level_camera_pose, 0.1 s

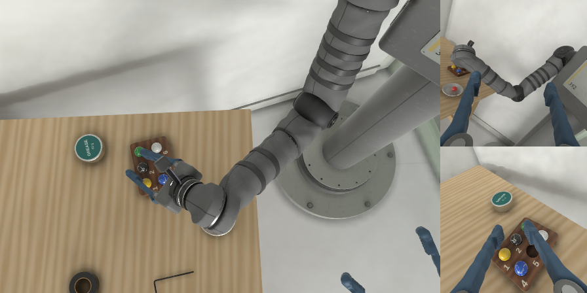R -186 907 174, -70 56 44, 53 0 85, 40. L 258 661 -23, -53 7 84, 78 -35 52, 124. Camera 970, 0 97 23, 100 0 0
R453727294430556544553500585040 L565665244447507584578465552124

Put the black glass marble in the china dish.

R453731294
